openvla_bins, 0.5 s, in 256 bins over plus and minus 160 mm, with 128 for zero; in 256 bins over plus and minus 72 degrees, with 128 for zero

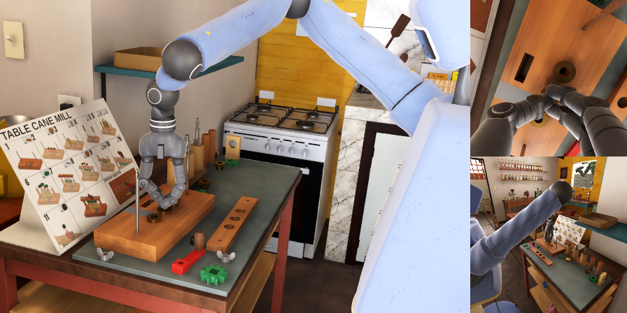R -177 105 1187, -4 95 32, 100 3 3, 0, tips 0 -4 174, 15 5 177, -15 6 176. Base. Camera 573, 6 -95 -32

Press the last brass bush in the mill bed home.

143 111 159 128 128 128 0 128 131 125 128 126 126 128 126 127 128 128 128
